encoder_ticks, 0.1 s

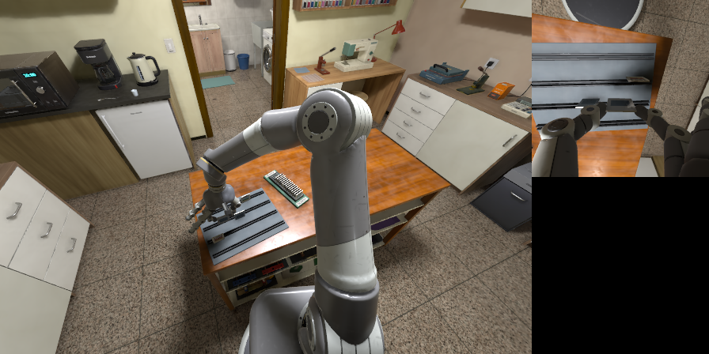R joints 3 36 46 111 -45 53 -66, 472 298 131, -2 6 -100, -36 93 6, 45, tips 0 -34 176, 30 126 155, 0 34 178, -30 126 155. Torso joints 762. Camera 19 151 832, 68 -5 -73, -7 -100 0
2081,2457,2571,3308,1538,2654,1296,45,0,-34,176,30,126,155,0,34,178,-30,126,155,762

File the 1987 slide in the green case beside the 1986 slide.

2090,2445,2540,3299,1565,2646,1382,30,0,-28,175,30,126,156,0,24,176,-30,126,156,762
